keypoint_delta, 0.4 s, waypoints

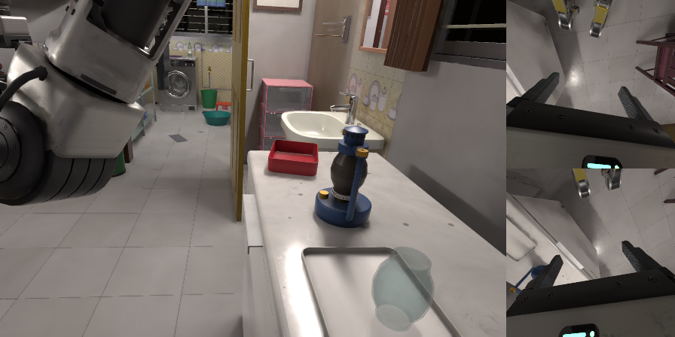R -207 84 567, 0 100 0, -95 0 30, 110. L -435 114 572, 0 100 0, -95 0 30, 110. Base. Camera 412, 2 40 92, 100 -5 0

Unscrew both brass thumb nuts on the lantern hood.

R501500502499501499499501499 L501500502499501498499501498 B587500491
